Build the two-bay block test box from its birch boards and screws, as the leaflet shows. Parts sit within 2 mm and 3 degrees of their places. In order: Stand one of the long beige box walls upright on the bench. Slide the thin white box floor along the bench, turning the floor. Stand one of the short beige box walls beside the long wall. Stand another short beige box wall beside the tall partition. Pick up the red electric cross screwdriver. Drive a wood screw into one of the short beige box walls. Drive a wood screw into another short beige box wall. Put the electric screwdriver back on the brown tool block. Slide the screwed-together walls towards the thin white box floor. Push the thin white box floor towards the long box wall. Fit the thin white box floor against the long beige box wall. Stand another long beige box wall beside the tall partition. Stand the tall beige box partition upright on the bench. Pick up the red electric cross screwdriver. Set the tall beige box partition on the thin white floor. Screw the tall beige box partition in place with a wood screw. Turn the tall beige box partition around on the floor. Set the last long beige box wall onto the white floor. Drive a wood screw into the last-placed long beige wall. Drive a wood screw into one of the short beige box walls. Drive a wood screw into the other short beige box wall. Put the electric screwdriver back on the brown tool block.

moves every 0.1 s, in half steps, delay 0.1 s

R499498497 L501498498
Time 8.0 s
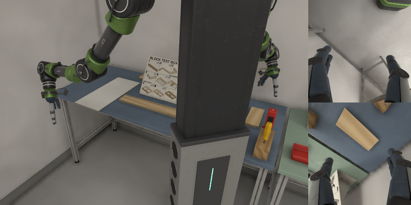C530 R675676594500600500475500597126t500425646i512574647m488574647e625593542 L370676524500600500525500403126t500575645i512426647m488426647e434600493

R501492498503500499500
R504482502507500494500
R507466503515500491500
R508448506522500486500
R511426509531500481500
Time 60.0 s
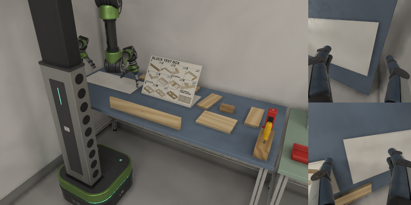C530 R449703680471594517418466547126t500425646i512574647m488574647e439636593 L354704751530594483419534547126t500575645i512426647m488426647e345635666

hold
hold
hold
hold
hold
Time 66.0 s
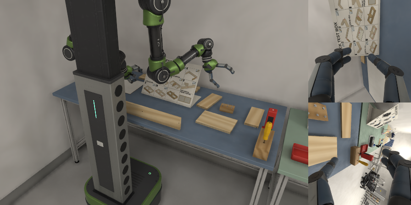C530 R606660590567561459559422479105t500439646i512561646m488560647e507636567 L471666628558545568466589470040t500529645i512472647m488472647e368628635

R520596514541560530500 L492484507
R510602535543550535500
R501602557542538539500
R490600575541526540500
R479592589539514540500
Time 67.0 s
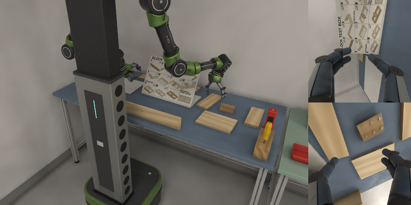C530 R599699621508599487570485430105t500439646i512561646m488560647e530630577 L470664629557544569472590466040t500529645i512472647m488472647e366627635

R456538579526486516500
R464528561519488511500
R478516534512492508500
hold
R496500505
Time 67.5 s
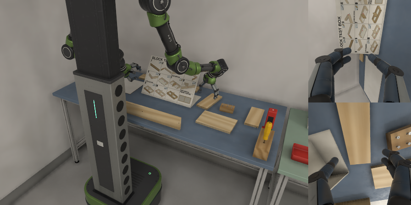C530 R592706634500600499576500435105t500439646i512561646m488560647e533629581 L470664629557544569472590466040t500529645i512472647m488472647e367627636

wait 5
R499498497
hold
hold
R499514497
R497530497
R497546497501500498500
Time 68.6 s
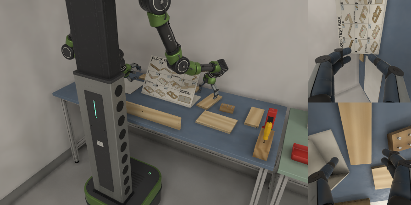C530 R592707634500600500576500435105t500439646i512561646m488560647e533628581 L470664629557544569472590466040t500529645i512472647m488472647e367627636

R499554497
R501556498
R501554498
R499546497
R498534499
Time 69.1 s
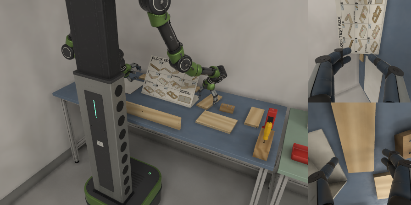C530 R592719633500600500576500435105t500439646i512561646m488560647e538626584 L470664629557544569472590466040t500529645i512472647m488472647e367627636

R496520498
R498512499
hold
hold
hold
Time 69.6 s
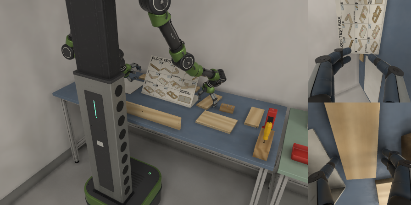C530 R592723633500600500576500435105t500439646i512561646m488560647e540625585 L470664629557544569472590466040t500529645i512472647m488472647e367627636

Rt500503500i500495500m500496500
Rt500504500m500495500
Rt500504500i500494500m500495500
Rt500504500i500494500m500495500
Rt500504500i500494500m500495500
Rt500504500i500494500m500495500
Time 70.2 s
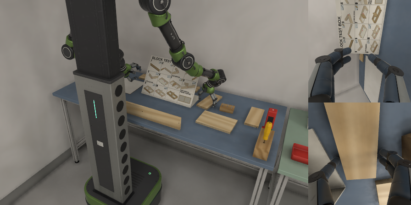C530 R592723633500600500576500435093t500444646i512553646m488554646e540625585 L470664629557544569472590466040t500529645i512472647m488472647e367627636

Rt500504500i500494500m500495500
Rt500504500i500494500m500495500
Rt500504500i500494500m500495500
Rt500499500i500499500m500495500
Rt500501500m500499500
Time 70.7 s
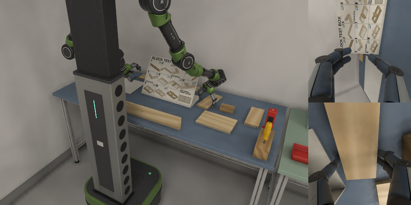C530 R592723633500600500576500435083t500447646i512547646m488547646e540625585 L470664629557544569472590466040t500529645i512472647m488472647e367627636

Rt500519500i500486500m500487500
Rt500538494i500473497m500474497
Rt500549487i500462492m500463493
R498496499i500462492
R500486500t500547486i500460491m500461491
R498474499
R498456499
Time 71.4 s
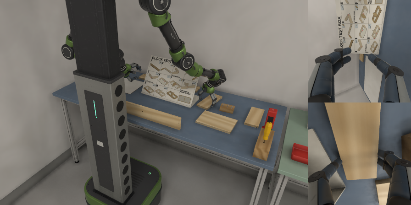C530 R592722633500600500576500435078t500451645i512546646m488546646e538625584 L470664629557544569472590466040t500529645i512472647m488472647e367627636

R498442499
R498434499
R498432499
R498442499
R498454499
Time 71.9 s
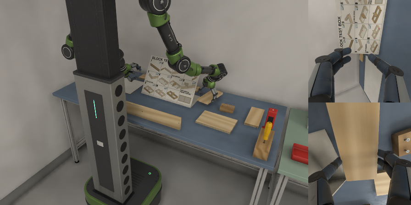C530 R592710633500600500576500435078t500451645i512546646m488546646e533628581 L470664629557544569472590466040t500529645i512472647m488472647e367627636

R498472499
hold
hold
hold
R510482502503498493500 L506504507
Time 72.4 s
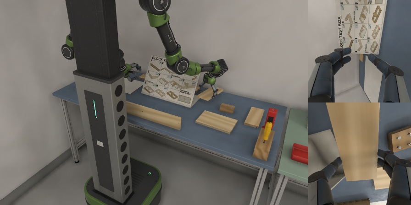C530 R592706633500600500576500435078t500451645i512546646m488546646e532629580 L470664629557544569472590466040t500529645i512472647m488472647e367627636

R522466505506498487500 L512510517
R538440508509496475500 L519516526
R549420513512494468500 L523518528
R557400519514488458500 L524518529
R559388524517484453500 L523516528501500498500
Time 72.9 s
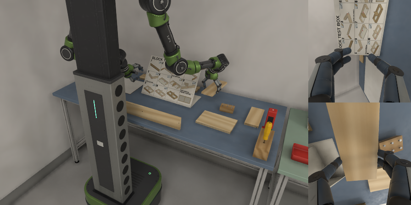C530 R601693636518598507578490438078t500451645i512546646m488546646e529630579 L475667634557544569472590466040t500529645i512472647m488472647e366628629

R552378530517478448500 L513512519
R544374533516474446500 L505506509
R529372537514470445500
R519374541511466446500
R505378542511462446500
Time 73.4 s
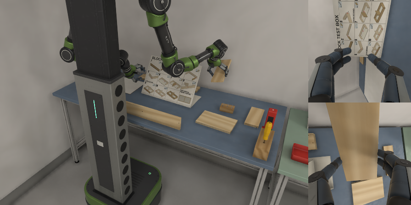C530 R611666644551583524580465451078t500451645i512546646m488546646e525632577 L477669637557544569472590466040t500529645i512472647m488472647e366628627

R496382544509460447500
R486386546508458449500
R476390548505456450500
R467396549503456449500
R458400549502454451500
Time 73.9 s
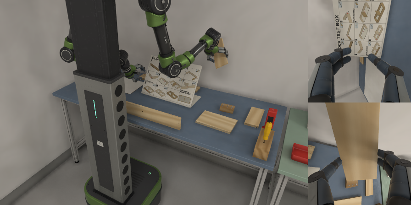C530 R608642655567558547573437474078t500451645i512546646m488546646e520633577 L477669637557544569472590466040t500529645i512472647m488472647e366628627

R452406548501454450500
R444410547500454452500
R437418546498454451500
R432422544497452453500
R428428542495452452500
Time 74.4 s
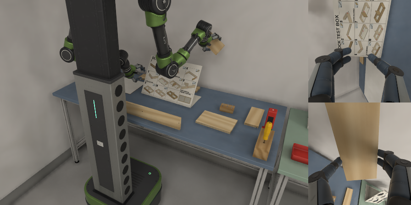C530 R596622666563534570550413497078t500451645i512546646m488546646e516634577 L477669637557544569472590466040t500529645i512472647m488472647e366628627

R423432540495452454500
R419440538495452454500
R414446536494452455500
R410452534492452455500
R410458530489452456500
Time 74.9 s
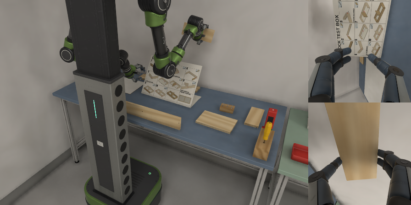C530 R578609675543519588515402514078t500451645i512546646m488546646e513634577 L476669637557544569472590466040t500529645i512472647m488472647e366628627

R407464526489450456500
R406470523489450456500
R405476521489450456500
R404482518489452456500
R406490515487452457500
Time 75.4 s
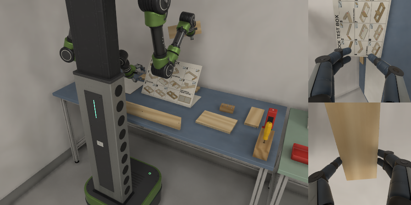C530 R557603681514518597474406521078t500451645i512546646m488546646e510635577 L476669637557544569472590466040t500529645i512472647m488472647e366628627

R406496510487450457500
R407502506484450458500
R411506504484450458500
R411510502484450458500
R413516498483450460500
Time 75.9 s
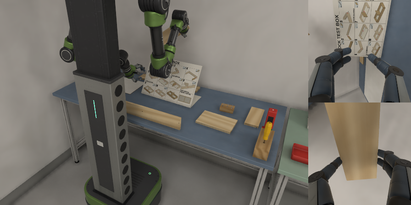C530 R537604683485529594439422515078t500451645i512546646m488546646e507635578 L476669637557544569472590466040t500529645i512472647m488472647e366628627

R417522495483450460500
R420528492483450460500
R423532490483450460500
R424536488481450461500
R427538487481450461500
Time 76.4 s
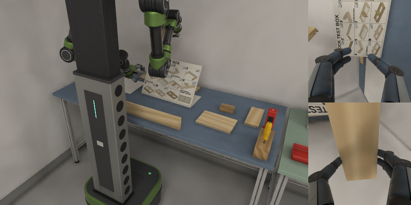C530 R519611681464549579416446495078t500451645i512546646m488546646e505635578 L476669637557544569472590466040t500529645i512472647m488472647e366628627

R432542485478450462500
R437548485477450463500
R440552482477448463500
R443556481476448465500
R445558480476448465500
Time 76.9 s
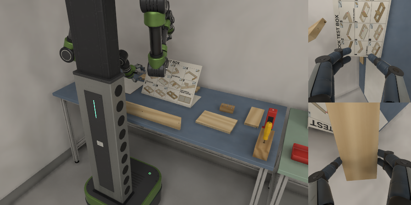C530 R505623678456572553410469468078t500451645i512546646m488546646e503635580 L476669637557544569472590466040t500529645i512472647m488472647e366628627

R447562481473448468500
R452568480470448469500
R454576481469448471500
R454582479468450473500
R454590479464450477500
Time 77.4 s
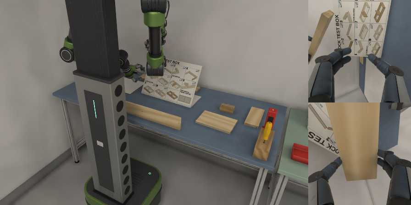C530 R494639673461590519422479441078t500451645i512546646m488546646e500634582 L476669637557544569472590466040t500529645i512472647m488472647e366628627

R455600478460452482500
R456610476456458487500
R457618474454464490500
R460618471454472495500
R466610469455480497500
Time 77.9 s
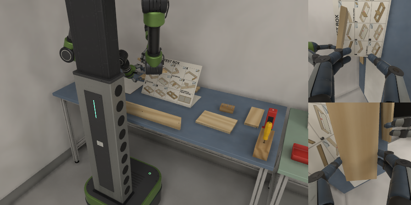C530 R485664668471593477440464428078t500451645i512546646m488546646e498633586 L476669637557544569472590466040t500529645i512472647m488472647e366628627

R474590471462488501500
R482568477473494501500
R489540486484496502500
hold
hold
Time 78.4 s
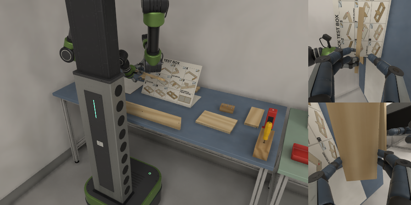C530 R481678663472586458445449433078t500451645i512546646m488546646e496632590 L476669637557544569472590466040t500529645i512472647m488472647e366628627

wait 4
R502498496 L502500496
hold
hold
hold
L510504507
R501498498 L519510517497498501500
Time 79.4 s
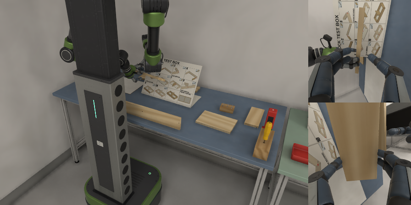C530 R481678663472586458445450433078t500451645i512546646m488546646e497632590 L477669637557544569472590466040t500529645i512472647m488472647e367628626

L528516526
L532520532497498503500
L536524536
L537526539
L531522534
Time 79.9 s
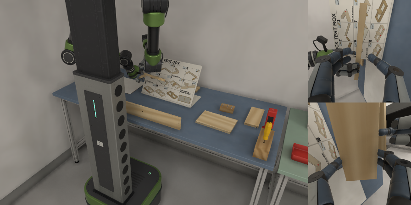C530 R481678663472586458445450433078t500451645i512546646m488546646e497632590 L483673643556546569471589464040t500529645i512472647m488472647e372631619

L525518527
L518514519
L514510513
hold
hold
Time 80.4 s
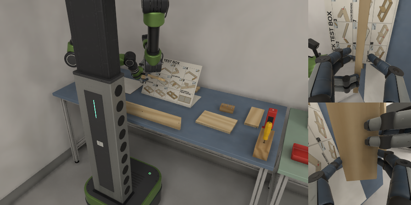C530 R481678663472586458445450433078t500451645i512546646m488546646e497632590 L488677649556546569471589464040t500529645i512472647m488472647e376632616

hold
Lt500496500i500504500m500505500
Li500505500m500506500
Lt500496500i500505500
Lt500496500i500505500m500506500
Lt500496500i500505500m500506500
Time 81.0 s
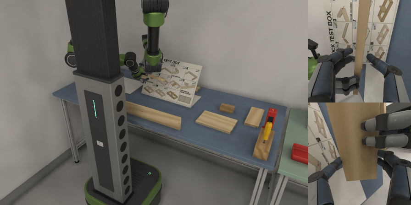C530 R481678663472586458445450433078t500451645i512546646m488546646e497632590 L488677649556546569471589464031t500525645i512477646m488477647e376632616

Lt500496500i500505500m500506500
Rt500547488 Lt500496500i500505500m500506500
Lt500496500i500505500m500506500
Lt500496500i500505500m500506500
Lt500496500i500505500m500501499
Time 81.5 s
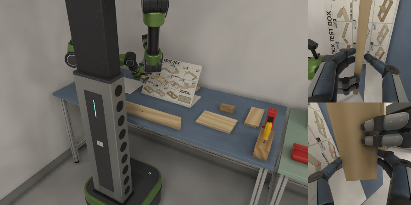C530 R481678663472586458445450433078t500451645i512546646m488546646e497632590 L488677649556546569471589464017t500518645i512484647m488485647e376632616

Lt500496500i500505500m500500499
Lt500498500i500505500
Lt500486494i500511495m500514495
Lt500472484i500523488m500525489
Lt500462473i500531481m500533482
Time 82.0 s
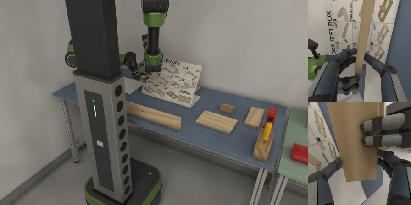C530 R481678663472586458445450433078t500451645i512546646m488546646e497632590 L488677649556546569471589464010t500515645i512488647m488487646e376632616

Lt500464474
Lt500464475i500531481
Lt500465476
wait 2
Rt500525497i500479497m500480498
Rt500499500i500500501m500500501
Rt500499500i500501500m500501500
Rt500498500i500502500m500502500
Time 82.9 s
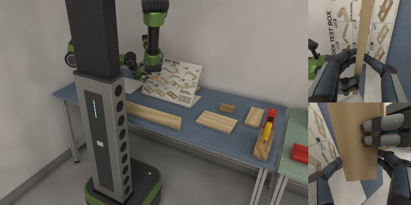C530 R481678663472586458445449434082t500449645i512548647m488548647e497632590 L488677649556546569471589464008t500513644i512489646m488488646e376632616

Rt500497500i500503500m500503500
Rt500493500i500507500m500507500
Rt500489500i500512500m500511500
Rt500492501i500509500
hold
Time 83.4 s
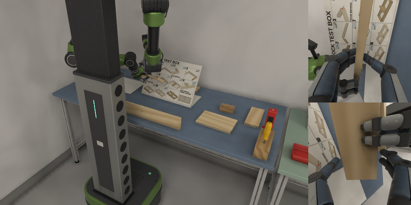C530 R481678663472586458445450433103t500439645i512559647m488559647e497632590 L488677649556546569471589464008t500513644i512488646m488488646e376632616

hold
R502494501t500501500 L501498498500500500500
R505484504
R508472510
R512460517
R513456519
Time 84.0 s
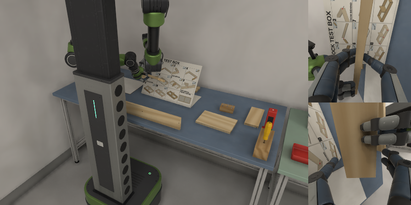C530 R482675664472586458445450433104t500439645i512560647m488560646e497632592 L488677649556546569471589464008t500513644i512488646m488488646e376632616

R514460517
R509470513
hold
R502492501 L499498497
hold
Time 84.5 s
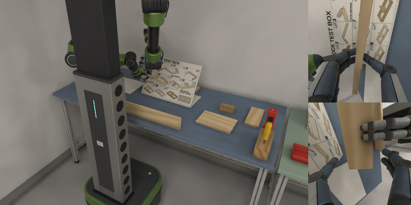C530 R484668668472586458445450433104t500439645i512560647m488560646e497630596 L488677649556546569471589464008t500513644i512488646m488488646e376632616

hold
R499498497
hold
Lt500466477m500533481
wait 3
R504484506504502500500 L492502499494492499500
R510464518511504500500 L483506499487484499500
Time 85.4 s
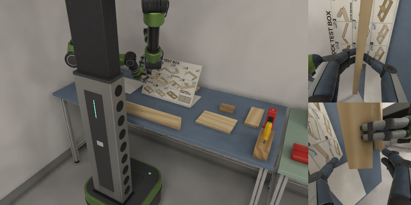C530 R485667668472586458445450433104t500439645i512560647m488560646e497630596 L488677649555547569472588463008t500513644i512489646m488488646e376632616

R518440532520506500500 L472512498479472497500
R522422543526506501500 L461516498474464495500
R527412547528506502500 L454520499468454494500
R528410550528506502500 L447522500464450493500
R525422542524506500500 L446522502461446494500
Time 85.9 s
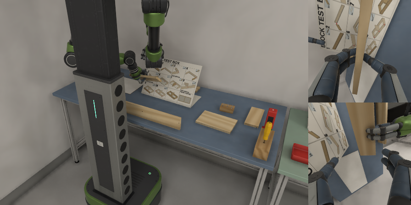C530 R489652678470592475442462428104t500439645i512560647m488560646e498629600 L479681650538560571489579440008t500513644i512489646m488488646e374632614

R518440532520506500500 L445522501461446494500
R510464518 L446522502461446494500i500532480
L445524501461446494500
R500494500502500501500 L444524503461446494500
L444524503461444494500
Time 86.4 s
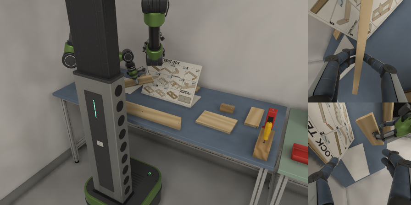C530 R492644682469594484440468426104t500439645i512560647m488560646e499627603 L466687650514578561521557421008t500513644i512489646m488488646e372631608

L446524504461444494500
L444524503461446494500
L443524505461446494500
L443524505462446492500
L445524506462446492500
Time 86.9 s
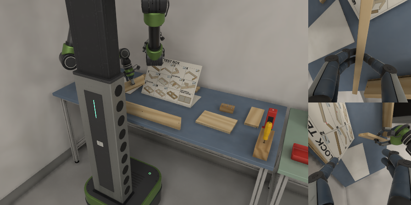C530 R492644683469594484441468426104t500439645i512560647m488560646e499627603 L454693651498593537557532424008t500513644i512489646m488488646e373629597

L443524505463446494500
L446522504465448495500
L450520504468452494500
L459516503473462497500t500466478
L468514503479472497500
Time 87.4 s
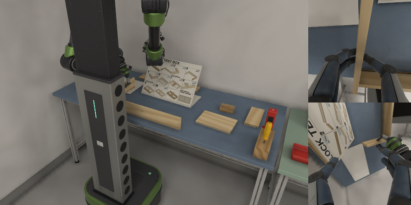C530 R492644682469594484441468426104t500439645i512560647m488560646e499627603 L442698652494599509583510445008t500513644i512489646m488488646e382629586

L482506501487484499500
hold
hold
hold
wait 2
L500498500
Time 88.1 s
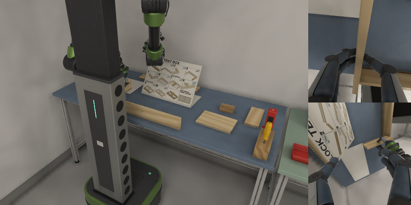C530 R492644683469594484441468426104t500439645i512560647m488560646e499627603 L440699652494600503586507450008t500513644i512489646m488488646e385629585

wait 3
L501504498500498500500
L501512498
L501524498499498502500
L502532496499498502500
L502536496499498502500
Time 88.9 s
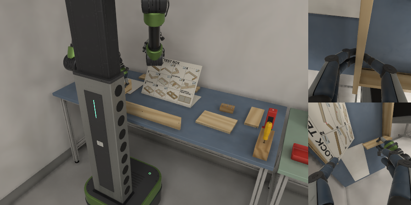C530 R492644682469594484441468426104t500439645i512560647m488560646e499627603 L440702652493600503587507451008t500513644i512489646m488488646e386630586

L501534498499498502500
L501530498501498503500
L501524498
L500516496
L501510498
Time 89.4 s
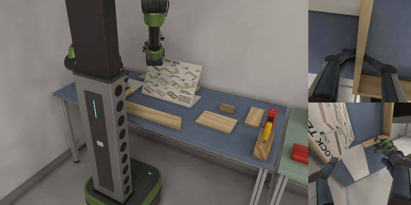C530 R492644683469594484441468426104t500439645i512560647m488560646e499627603 L440710652492600503587508452008t500513644i512489646m488488646e386630588

Lt500467479i500533479m500533480
hold
R501500498
hold
hold
hold
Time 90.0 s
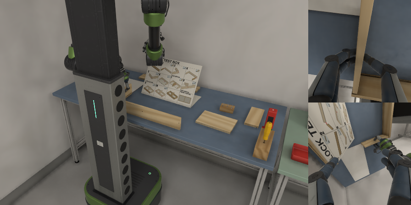C530 R492644682469594484441468426104t500439645i512560647m488560646e499627603 L440710652492600503587509452010t500515644i512488646m488488646e386630588

Lt500482492i500518492m500518492
Lt500499500i500501500m500501500
Lt500501500i500499500m500499500
Lt500502500i500498500m500497500
Lt500503500i500497500m500497500
Lt500508500i500490500m500491500
Lt500512501i500488500m500489500
Lt500508501
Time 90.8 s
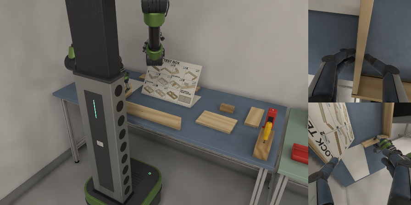C530 R492644683469594484441468426104t500439645i512560647m488560646e499627603 L440711652492600503587508452027t500523645i512479647m488479647e386630588

Li500495500
hold
L499490497
L499470497
L499448497
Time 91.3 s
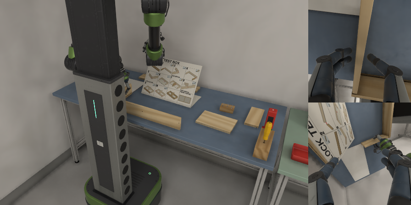C530 R492644683469594484441468426104t500439645i512560647m488560646e499627603 L440709652492600503587508452036t500527645i512474647m488474646e386630588

L501428498
L501424498
L501430498
L499448497
L499470497
